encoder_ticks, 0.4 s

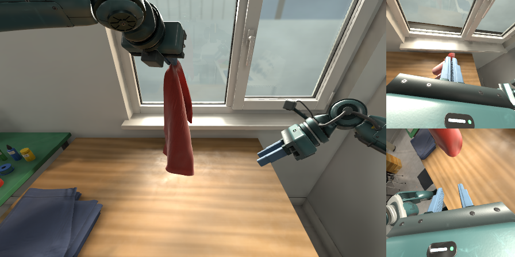R joints 61 63 -56 103 -66 71 -28, 459 -195 1078, 7 70 -71, 88 -37 -29, 36. L joints 127 31 -99 104 71 -65 -111, 555 55 1318, 82 -20 -54, -23 -97 0, 3. Torso joints 465. Base. Head 0 34. Camera 118 0 1411, 82 0 -57, 0 -100 0
2747,2764,1405,3221,1295,2851,1732,36,3491,2406,922,3234,2854,1308,785,3,465,0,0,2048,2049,2440

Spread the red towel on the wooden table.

2702,2702,1441,3171,1349,2802,1558,36,3503,2436,931,3284,2859,1294,795,0,465,0,0,2048,2049,2440
